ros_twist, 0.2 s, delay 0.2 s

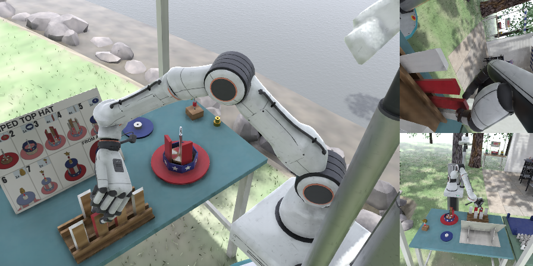R 472 439 942, 2 61 -79, -100 3 -1, 11, tips 22 43 176, 22 88 177, 9 62 103, -14 57 92, -31 55 83. Base. Camera -168 661 1857, 53 -51 -68, -66 -75 4

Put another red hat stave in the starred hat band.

twist: {linear: {x: 0.000, y: 0.000, z: 0.000}, angular: {x: 0.00, y: 0.00, z: 0.00}}
gripper: {position: 0.009}
thumb: {thumb_x: 0.000, thumb_y: 0.014, thumb_z: 0.000}
index: {index_x: 0.001, index_y: -0.011, index_z: 0.002}
middle: {middle_x: 0.000, middle_y: 0.000, middle_z: 0.000}
ring: {ring_x: 0.000, ring_y: 0.000, ring_z: 0.000}
little: {little_x: -0.005, little_y: 0.000, little_z: 0.002}
cmd_vel: {linear: {x: 0.000, y: 0.000}, angular: {z: 0.00}}
